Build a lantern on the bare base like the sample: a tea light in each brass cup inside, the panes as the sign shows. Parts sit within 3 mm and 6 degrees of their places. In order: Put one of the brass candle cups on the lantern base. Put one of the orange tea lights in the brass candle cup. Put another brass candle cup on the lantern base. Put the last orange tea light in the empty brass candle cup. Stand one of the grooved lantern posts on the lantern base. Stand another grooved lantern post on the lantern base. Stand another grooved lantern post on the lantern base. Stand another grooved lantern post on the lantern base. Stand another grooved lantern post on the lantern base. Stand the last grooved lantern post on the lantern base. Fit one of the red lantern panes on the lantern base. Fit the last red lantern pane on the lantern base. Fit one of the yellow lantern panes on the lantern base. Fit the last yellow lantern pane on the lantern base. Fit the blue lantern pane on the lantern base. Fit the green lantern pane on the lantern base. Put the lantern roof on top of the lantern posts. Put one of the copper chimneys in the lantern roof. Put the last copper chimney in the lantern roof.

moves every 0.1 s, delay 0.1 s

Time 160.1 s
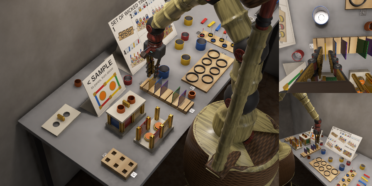C547 R529821580500600499581499441016e575673529

R501513499
R501507500
hold
hold
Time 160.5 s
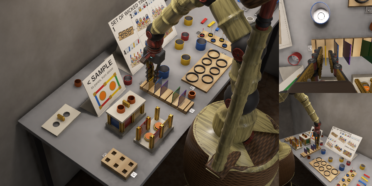C547 R529827580500600500581500441016e572676532

hold
R501499499500500500484
hold
hold
R501498500
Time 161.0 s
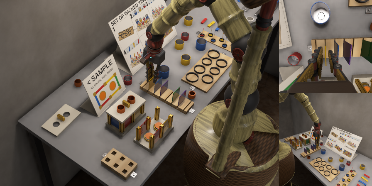C547 R529827580500600500581500441016e572676532

hold
hold
hold
hold
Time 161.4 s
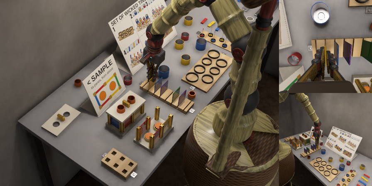C547 R529827580500600500581500441003e572676532

hold
hold
R501496500
R501492500
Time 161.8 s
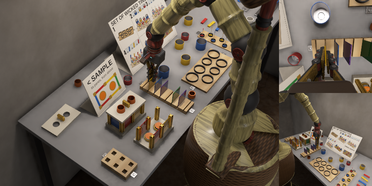C547 R529827580500600500581500441002e572676532

R501484500
R501476500
R501465499
R501454496
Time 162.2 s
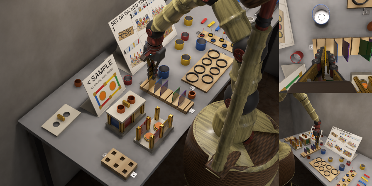C547 R529822580500600500581500441002e575673529

R501449488
R501453475498500501500
R501461463497500502500
R501469454497500502500
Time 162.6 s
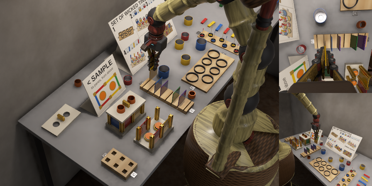C547 R529803575499600500581501441002e584665517

R501476449497500501500
R501483446497500501500
R502490445496500502500
R502496444496500502500
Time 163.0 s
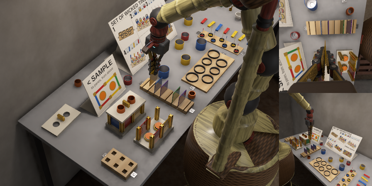C547 R529793554497600498581501441002e594659503

R502502446496500502500
R502508449496500502500
R502513457
R502515468
